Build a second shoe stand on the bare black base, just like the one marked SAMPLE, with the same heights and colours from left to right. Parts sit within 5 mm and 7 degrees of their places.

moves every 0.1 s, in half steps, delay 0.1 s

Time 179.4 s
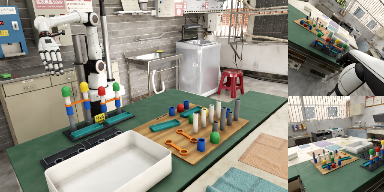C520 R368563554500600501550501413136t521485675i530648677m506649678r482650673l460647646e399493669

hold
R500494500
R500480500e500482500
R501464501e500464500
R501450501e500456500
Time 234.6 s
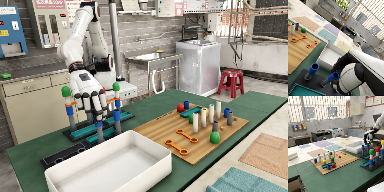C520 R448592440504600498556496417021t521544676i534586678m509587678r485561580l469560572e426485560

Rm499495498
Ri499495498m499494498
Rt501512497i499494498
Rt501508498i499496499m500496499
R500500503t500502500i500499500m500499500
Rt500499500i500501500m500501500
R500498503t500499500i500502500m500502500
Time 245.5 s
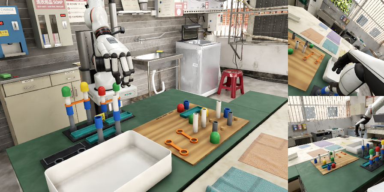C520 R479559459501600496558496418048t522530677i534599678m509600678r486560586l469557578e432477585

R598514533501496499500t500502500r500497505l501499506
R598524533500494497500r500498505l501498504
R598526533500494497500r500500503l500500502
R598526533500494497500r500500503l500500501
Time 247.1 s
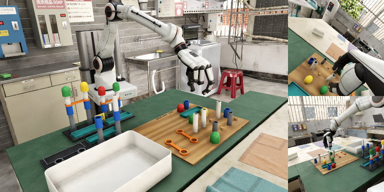C520 R565583484502600497569496428048t522532677i534601678m509601678r486557594l469555584e462488572

R593532529500496497500
R582536526
R567536521498498496500
R544536514
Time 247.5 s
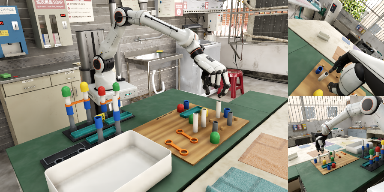C520 R584591490502600497571496429048t522532677i534601678m509601678r486557594l469555584e474496569

R523532508
R506518503
hold
R497498500
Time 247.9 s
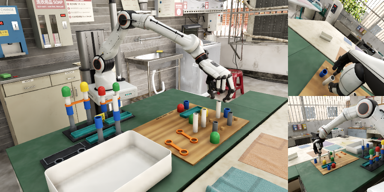C520 R588596491504600497571495430048t522532677i534601678m509601678r486557594l469555584e477498568

hold
R496502499t500503500i500496500m500496500
R496520499t500505500i500494500m500494500
R497540500t500505500i500494500m500494500
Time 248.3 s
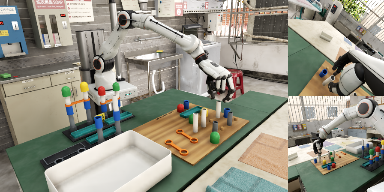C520 R588598491504600496571495430041t522535677i534597678m509597678r486557594l469555584e477498568

R497546500t499504500i500494500m500494500
R497534500t499504500i500494500m500494500
R496516502500500500500t500504500i500494500m500494500
R497502500t500505500i500494500m500494500
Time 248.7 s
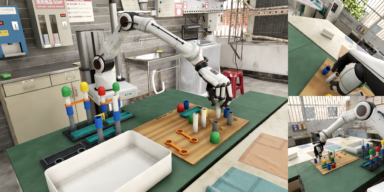C520 R587606491504600497571495430028t521540677i534589678m509589678r486557594l469555584e479501566

R497498500t500505500i500494500m500494500
Rt500505500i500494500m500494500
Rt500505500i500494500m500494500
Rt500505500i500494500m500494500
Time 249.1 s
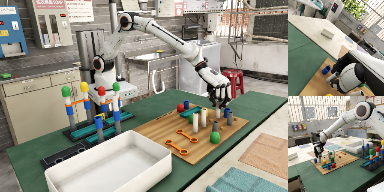C520 R587606491503600497571495430015t522545677i534582679m509582679r486557594l469555584e479501566

Rt500500499i499493500m500499499
R497494500t500504499i499498499m500497498r500500499
R496478502t500509498i499498498m500496498r500501497l501501498
R494456500t501511497r500500496l501501496
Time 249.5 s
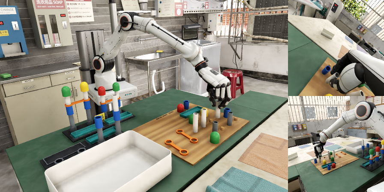C520 R587605491503600497571495430014t521545677i534579678m509581678r486557593l470556584e479500567

R477432492i499497498r500500496
R453424484t500508498i499496499m499495498r500500496l501501496
R427432473500502500500r500500496l501501497
R411444470t500509498i499495498m499494497r500501496l501501497
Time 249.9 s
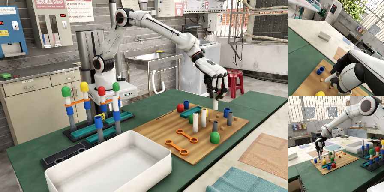C520 R578590487504600496570494429013t522546677i534580678m509581679r486557587l470557579e470493569

R404452466501502501500t501510497i499494498r500501496l500501497
R399454462501504501500t501511497r500501496l500501497
R399460462501504501500m500495498r499501496l500501497
R396460462501504501500r499501497l500501497
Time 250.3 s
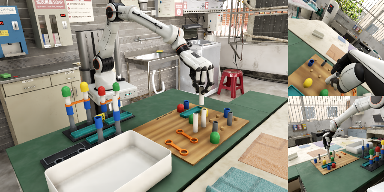C520 R558581480504600496569494428012t522547676i534580678m508580678r486558582l470558575e457486572

R398460463501504501500t500511497r499502498
R398458463501504501500
R398460463500506503500r500502499l500500499
R396460462500506503500
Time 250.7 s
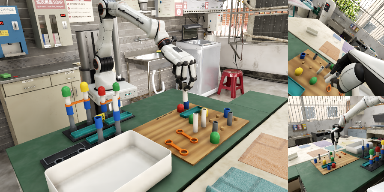C520 R536572472505600496566494425012t521547676i534580678m509581678r486560580l469559573e447481576

R399460465501504501500
R398458463501504501500
R399460465500506503500
R399460465500506503500
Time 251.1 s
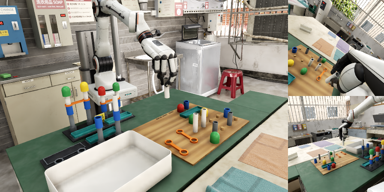C520 R515564465505600496564494423012t521547676i534580678m509581678r486561580l469559572e439479579

R396460462501506501500
R398460463501506501500
R401462463
R396464462499504501500
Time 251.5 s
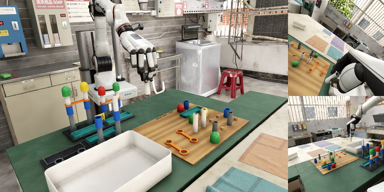C520 R493555457505600496561494421012t521547676i534580678m509581678r486561580l469559572e434478580

R395470463499506501500
R395474463
R396482462501504501500
R395494461501504501500
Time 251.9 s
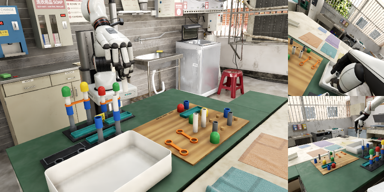C520 R471550449505600496558494419012t521547676i534580678m509581678r486561580l469559572e431478578

R396512462500504503500
R405532464500504503500
R427554473
R453568484
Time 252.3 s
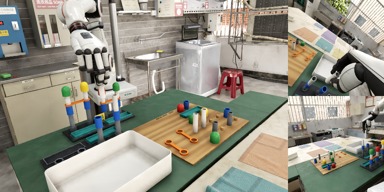C520 R451556441504600496557495418012t521547676i534580678m509581678r486561580l469559572e427481571

R476564494
R490548499
R499522501
R500506503
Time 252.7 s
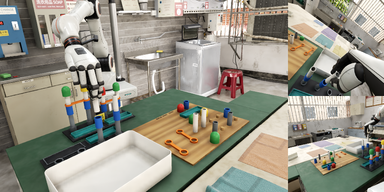C520 R447567440504600496556495418012t521547676i534580678m509581678r486561580l469559572e426482568

hold
hold
hold
hold
R502498504
